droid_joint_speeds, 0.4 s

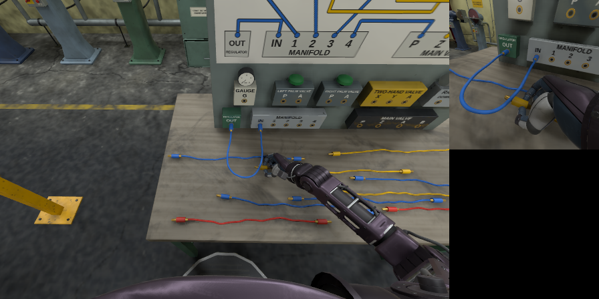R joints 12 45 -40 101 41 -30 50, 458 -129 829, 4 57 -82, 100 -2 3, 3, tips 14 28 90, 15 49 92, 6 37 54, -8 34 49, -18 33 44. Torso joints 737. Base. Head 2 56. Camera 121 -1 1446, 56 2 -83, 3 -100 0

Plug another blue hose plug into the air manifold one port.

[0.00, -0.50, 0.03, 0.21, -0.57, -0.51, 0.25, 1.00, 0.000, 0.000, 0.000, 0.000, 0.000, 0.000, 0.000, 0.000, 0.000, 0.000, 0.002, -0.004, 0.000, 0.003, -0.001, 0.000, 0.000, 0.000, 0.000, 0.00, 0.00]
